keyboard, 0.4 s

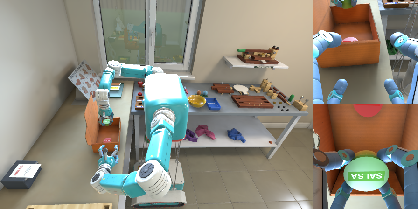R -293 751 832, 1 100 0, -80 0 60, 42, tips 0 -27 123, 27 0 122, 0 28 123, -28 0 122. L -221 754 593, -8 26 96, 72 -65 23, 80, tips 0 47 123, 46 0 123, 0 -46 123, -46 0 123. Base. Camera 877, 3 58 81, 100 -5 0

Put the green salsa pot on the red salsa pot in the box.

R> d7 s67 q1 x15
